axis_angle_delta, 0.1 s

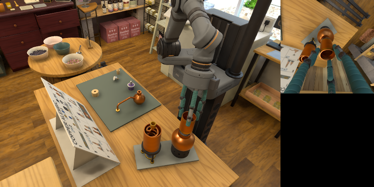R 391 277 1078, 22 19 -96, -92 36 -14, 55. Base. Camera 827 571 1641, -43 -61 -67, -83 56 1

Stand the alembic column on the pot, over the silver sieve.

position: 0.0 0.0 -0.5; gripper: 4.6
base: 0.0 0.0 0.0
